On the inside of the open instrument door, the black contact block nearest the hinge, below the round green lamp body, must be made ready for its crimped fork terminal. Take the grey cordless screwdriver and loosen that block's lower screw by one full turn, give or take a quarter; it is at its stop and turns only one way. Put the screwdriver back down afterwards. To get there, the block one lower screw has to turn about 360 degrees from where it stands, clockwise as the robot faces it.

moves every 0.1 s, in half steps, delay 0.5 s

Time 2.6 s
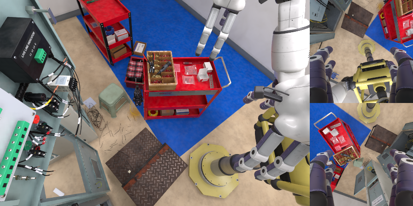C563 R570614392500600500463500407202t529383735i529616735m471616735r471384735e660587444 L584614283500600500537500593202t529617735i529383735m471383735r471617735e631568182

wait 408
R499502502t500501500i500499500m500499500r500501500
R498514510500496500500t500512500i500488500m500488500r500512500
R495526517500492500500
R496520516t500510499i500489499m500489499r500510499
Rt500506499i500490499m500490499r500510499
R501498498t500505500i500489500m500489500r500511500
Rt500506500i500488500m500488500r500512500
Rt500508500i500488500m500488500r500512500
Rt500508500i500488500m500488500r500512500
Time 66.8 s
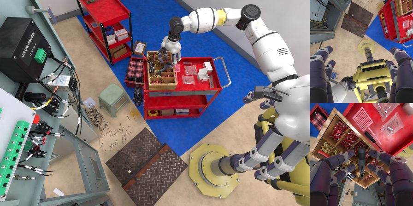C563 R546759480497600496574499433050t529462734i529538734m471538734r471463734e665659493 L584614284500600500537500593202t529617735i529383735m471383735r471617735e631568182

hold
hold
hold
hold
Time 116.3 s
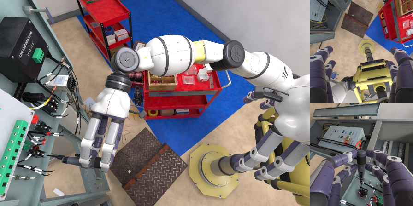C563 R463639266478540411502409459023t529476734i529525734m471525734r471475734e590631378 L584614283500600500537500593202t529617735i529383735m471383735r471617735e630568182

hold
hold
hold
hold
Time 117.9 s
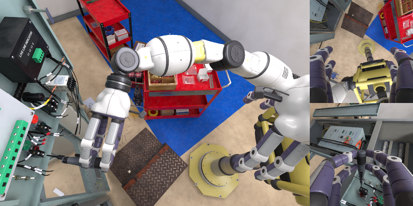C563 R463639266478540411502409459023t529476734i529525734m471525734r471475734e590631378 L584614283500600500537500593202t529617735i529383735m471383735r471617735e630568182

hold
hold
hold
hold
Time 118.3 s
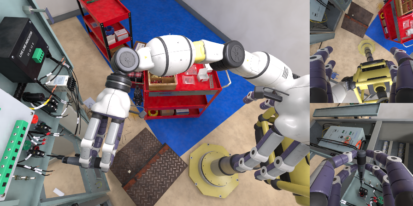C563 R463639266478540411502409459023t529476734i529525734m471525734r471475734e590631378 L584614283500600500537500593202t529617735i529383735m471383735r471617735e630568182

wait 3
R495498502
R490498503
R491500501
R492500499
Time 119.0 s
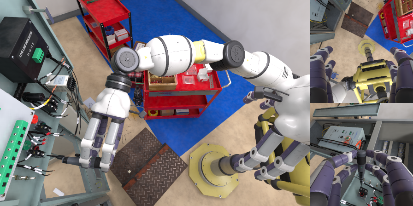C563 R463639266478540411502409459023t529476734i529525734m471525734r471475734e590631378 L584614283500600500537500593202t529617735i529383735m471383735r471617735e630568182

R494498500496500500500
R496498500489500500500
R497500503482500501500
R497500503478500502500
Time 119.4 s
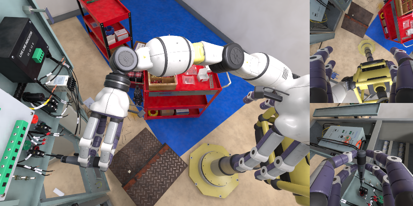C563 R461639267478540411502409459023t529476734i529525734m471525734r471475734e590633375 L584614283500600500537500593202t529617735i529383735m471383735r471617735e630568182

R498500504473500502500
R499498502468500500500e490536561
R498498504463498500500
R498500504462498502500
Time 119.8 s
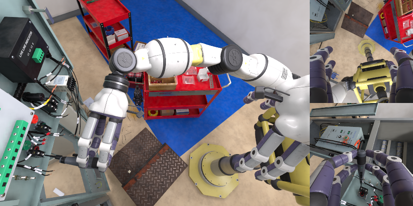C563 R461638266478535409501407464023t529476734i529525734m471525734r471475734e589635375 L584614283500600500537500593202t529617735i529383735m471383735r471617735e630568182

R498502504463498500500
R499500502461498499500
R499500502461500501500
R499500502461500501500
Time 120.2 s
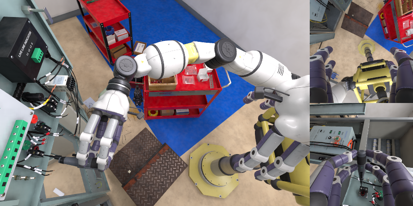C563 R461638266478519404501402480023t529476734i529525734m471525734r471475734e588639389 L584614283500600500537500593202t529617735i529383735m471383735r471617735e630568182

R500500504459498500500
R499500502461498501500
R500500500461500501500
R500500500459500500500
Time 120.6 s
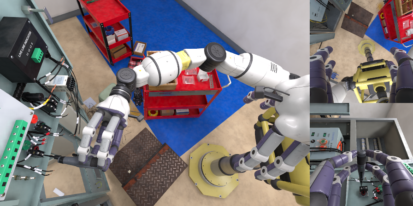C563 R461636266478489403502401511023t529476734i529525734m471525734r471475734e585655398 L584614283500600500537500593202t529617735i529383735m471383735r471617735e630568182

R500500500459498500500
R500500500461498501500
R501500498461500501500
R503498499459500500500
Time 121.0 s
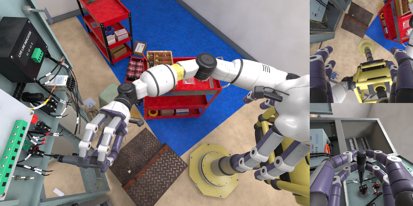C563 R460635267478463410502407537023t529476734i529525734m471525734r471475734e582675399 L584614284500600500537500593202t529617735i529383735m471383735r471617735e630568182

R501498498459500500500
R501498498461502501500
R502498496461502501500
R503498499461500501500
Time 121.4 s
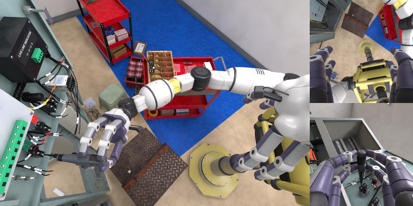C563 R460634268479440423502421561023t529476734i529525734m471525734r471475734e581694391 L584614283500600500537500593202t529617735i529383735m471383735r471617735e630568182

R501498498463500500500
R502498496470502501500
R502496496476502501500
R503496497480502501500
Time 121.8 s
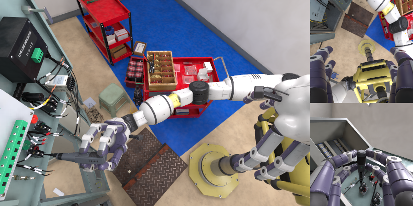C563 R460633269478421443502441581023t529476733i529525734m471525734r471475734e582707375 L584614283500600500537500593202t529617735i529383735m471383735r471617735e630568182

R503496499489502500500
hold
hold
hold
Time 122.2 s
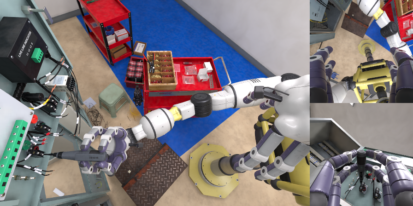C563 R460633270479410462501461592023t529476733i529525734m471525734r471475734e584709355 L584614283500600500537500593202t529617735i529383735m471383735r471617735e630568182

hold
hold
hold
hold
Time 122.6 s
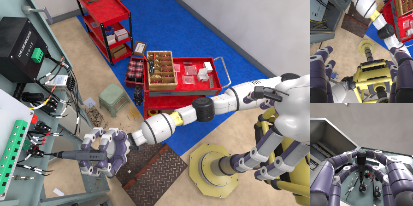C563 R460633270479408468502467594023t529476733i529525734m471525734r471475734e585708346 L584614284500600500537500593202t529617735i529383735m471383735r471617735e630568182

hold
hold
hold
hold
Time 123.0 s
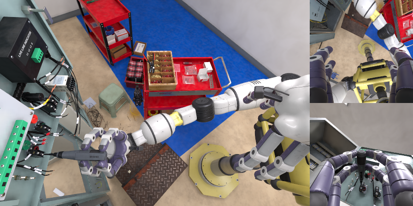C563 R460633270479408468502467594023t529476733i529525734m471525734r471475734e585708346 L584614283500600500537500593202t529617735i529383735m471383735r471617735e630568182

hold
hold
hold
hold
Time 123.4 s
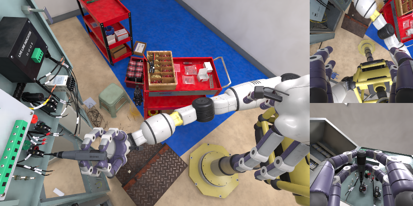C563 R460633270479408468502467594023t529476733i529525734m471525734r471475734e585708346 L584614283500600500537500593202t529617735i529383735m471383735r471617735e630568182

R504498500
R509498499
R511498500508500501500
R511496500517500500500e492520579
R509498504526500500500
R508500501536500502500
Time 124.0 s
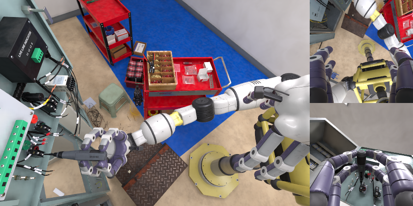C563 R460633270479408468502467594023t529476733i529525734m471525734r471475734e585708346 L584614283500600500537500593202t529617735i529383735m471383735r471617735e630568182

R504500502546498504500
R502498501553498502500
R501498503556498501500
R501498503558498502500
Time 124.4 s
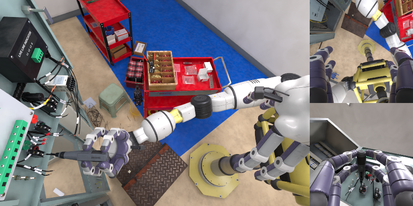C563 R462632269478409464502462593023t529476733i529525734m471525734r471475734e585712356 L584614283500600500537500593202t529617735i529383735m471383735r471617735e630568182

R499498502559500503500
R499498502560500501500
R499498502562500502500
R498496504562500502500
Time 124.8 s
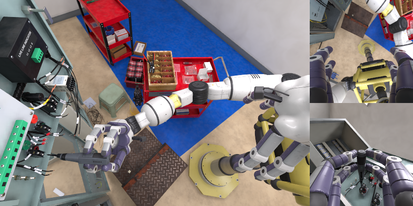C563 R463633268478424438502436577023t529476733i529525734m471525734r471475734e582708380 L584614283500600500537500593202t529617735i529383735m471383735r471617735e630568181

R499496502560500501500e519330501
R498496504560500501500
R497496501558502500500
R496496498555502499500
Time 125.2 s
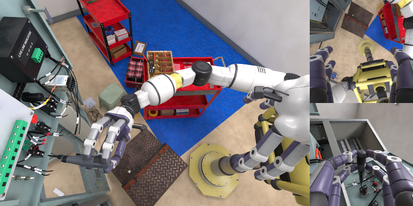C563 R463635267478450416502414551023t529476733i529525734m471525734r471475734e582686400 L584614283500600500537500593202t529617735i529383735m471383735r471617735e630568182

R496496498548502500500
R494496498538502502500
R495498496530502501500
R495500496522502500500
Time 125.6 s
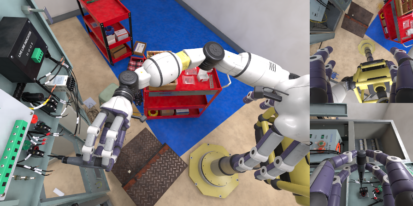C563 R463637266479493402502400506023t529476733i529525734m471525734r471475734e586654401 L584614283500600500537500593202t529617735i529383735m471383735r471617735e630568182

hold
hold
hold
R500498500499500502500
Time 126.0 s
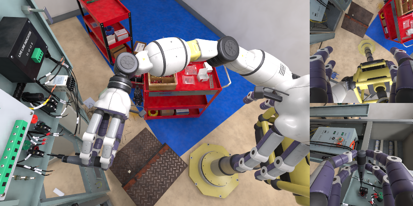C563 R463638267479526406502404473023t529476733i529525734m471525734r471475734e589635387 L584614283500600500537500593202t529617735i529383735m471383735r471617735e630568182

hold
hold
hold
hold
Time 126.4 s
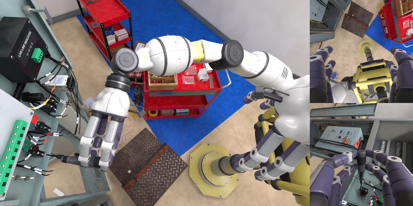C563 R462639267478536409501407463023t529476733i529525734m471525734r471475734e590632380 L584614283500600500537500593202t529617735i529383735m471383735r471617735e630568182

hold
hold
hold
hold
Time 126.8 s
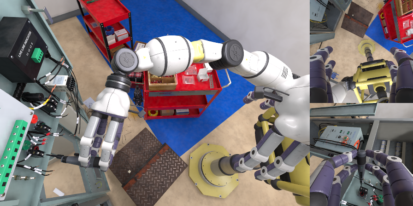C563 R462638267478535409502407463023t529476733i529525734m471525734r471475734e590632380 L584614283500600500537500593202t529617735i529383735m471383735r471617735e630568182

hold
hold
hold
hold
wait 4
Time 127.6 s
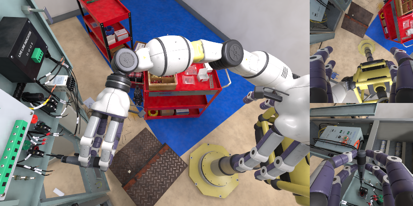C563 R462638267478535409502407463023t529476733i529525734m471525734r471475734e590632380 L584614283500600500537500593202t529617735i529383735m471383735r471617735e630568182

R496498500
R494498500
R492498499
R492498499
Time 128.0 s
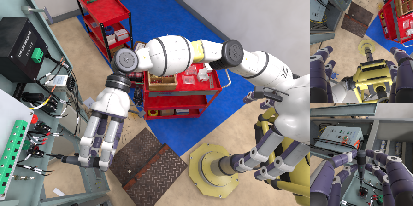C563 R462638267478535409502407463023t529476733i529525734m471525734r471475734e590632380 L584614283500600500537500593202t529617735i529383735m471383735r471617735e630568182

R496500500496500500500
R498500499489500500500
R499500502482500501500
R499500502478500502500
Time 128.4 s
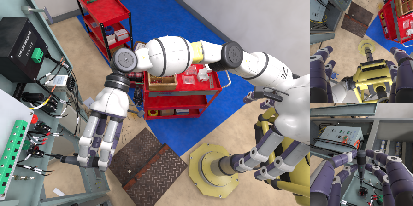C563 R461638267478535409502407463023t529476733i529525734m471525734r471475734e590633378 L584614283500600500537500593202t529617735i529383735m471383735r471617735e630568182

R499500502474498500500
R499498502468498500500
R499500502463498500500
R500500504461498501500
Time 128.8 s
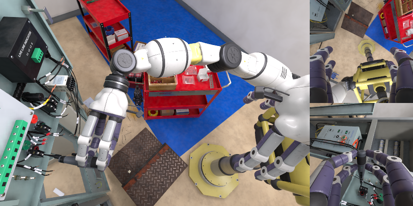C563 R460638267478531407502405468023t529476733i529525734m471525734r471475734e589635379 L584614283500600500537500593202t529617735i529383735m471383735r471617735e630568182

R499500502461498501500
R500500500461498501500
R500500500461498501500e483592506
R499500502459498500500
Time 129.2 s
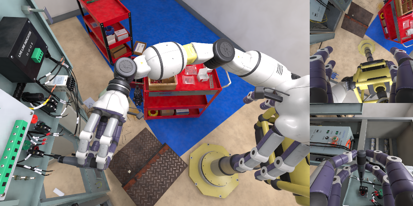C563 R460637266477511403502401488023t529476733i529525734m471525734r471475734e587642391 L584614283500600500537500593202t529617735i529383735m471383735r471617735e630568182

R500500500459498500500
R500500500458498502500
R500500500458498502500
R500500500461500501500
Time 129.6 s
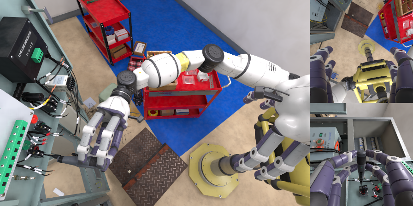C563 R460636266477484404502401516023t529476733i529525734m471525734r471475734e584659399 L584614283500600500537500593202t529617735i529383735m471383735r471617735e630568182

R500500500461500501500
R500500500458500502500t500521491m500468485
R501500498458500502500
R501500498460500503500
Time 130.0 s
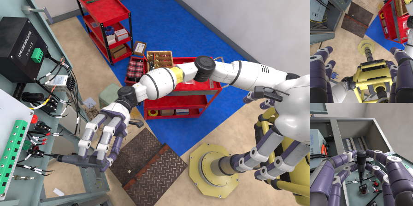C563 R460634267478457412502410544023t529476733i529525734m471525734r471475734e582679398 L584614283500600500537500593202t529617735i529383735m471383735r471617735e630568182

R501500498459500500500
R500498496461502501500
R500498496463502500500
R501498498468502500500
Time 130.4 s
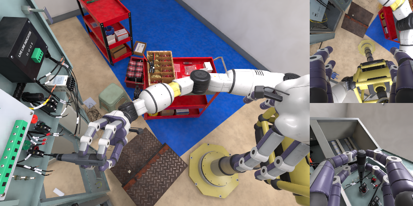C563 R460634268478434428502426567023t530476734i529525734m471525734r471475734e581697387 L584614283500600500537500593202t529617735i529383735m471383735r471617735e630568182

R501498498476502501500
R501500498482502501500
R501498498488502502500
hold
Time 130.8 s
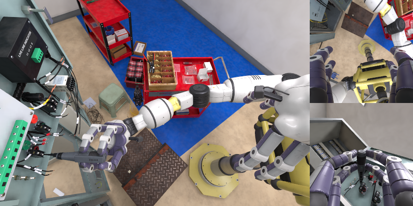C563 R460633269479417448501447585023t530476734i529525734m471524734r471475734e582707369 L584614283500600500537500593202t529617735i529383735m471383735r471617735e630568182

hold
hold
hold
R501498498
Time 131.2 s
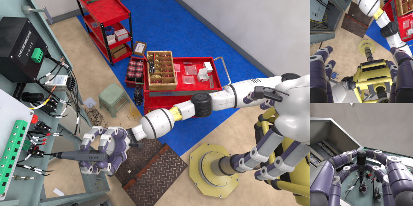C563 R460633270479410462502461592023t530476733i529525734m471525734r471475734e584709354 L584614283500600500537500593202t529617735i529383735m471383735r471617735e630568182

hold
hold
hold
hold
hold
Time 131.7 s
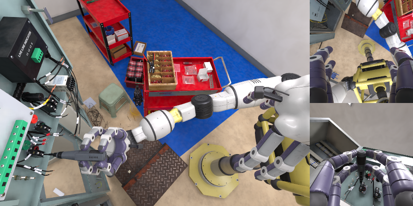C563 R460633270479409463502462593023t530476734i529525734m471525734r471475734e584708351 L584614283500600500537500593202t529617735i529383735m471383735r471617735e630568182

hold
hold
hold
hold
hold
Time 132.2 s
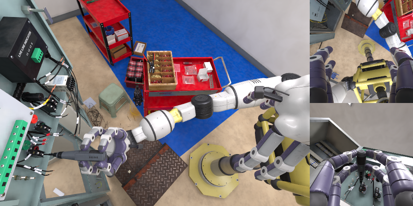C563 R460633270479409463502462593023t530476734i529525734m471524734r471475734e584708351 L584614283500600500537500593202t529617735i529383735m471383735r471617735e630568182

hold
hold
hold
hold
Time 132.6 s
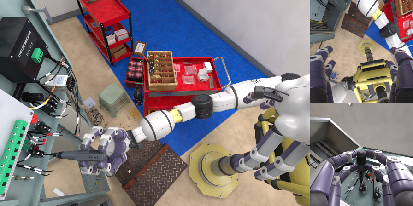C563 R460633270479409463502462593023t530476733i529525734m471524734r471475734e584708351 L584614283500600500537500593202t529617735i529383735m471383735r471617735e630568182

hold
hold
hold
hold
hold
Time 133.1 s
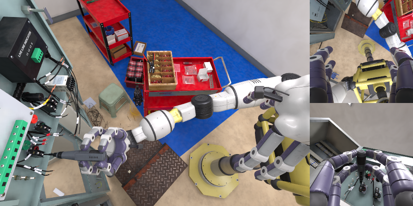C563 R460633270479409463502462593023t530476733i529525734m471524734r471475734e584708351 L584614283500600500537500593202t529617735i529383735m471383735r471617735e630568182

hold
hold
hold
hold
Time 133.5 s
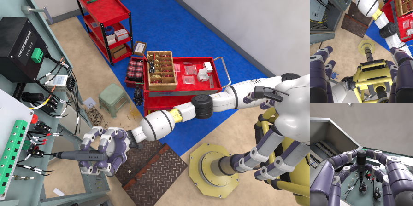C563 R460633270479409463502462593023t530476734i529525734m471524734r471475734e584708351 L584614283500600500537500593202t529617735i529383735m471383735r471617735e630568182

hold
hold
hold
hold
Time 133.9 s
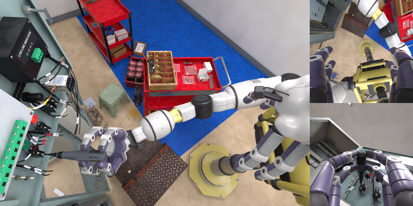C563 R460633270479409463502462593023t530476733i529525734m471524734r471475734e584708351 L584614283500600500537500593202t529617735i529383735m471383735r471617735e630568182

hold
hold
hold
hold
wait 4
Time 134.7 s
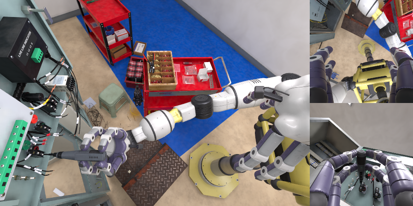C563 R460633270479409463502462593023t530476733i529525734m471524734r471475734e584708351 L584614283500600500537500593202t529617735i529383735m471383735r471617735e630568182

hold
hold
hold
hold
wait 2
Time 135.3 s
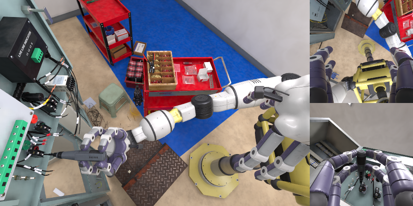C563 R460633270479409463502462593023t530476734i529525734m471524734r471475734e584708351 L584614283500600500537500593202t529617735i529383735m471383735r471617735e630568182

hold
hold
Rm500469486r500532486
hold
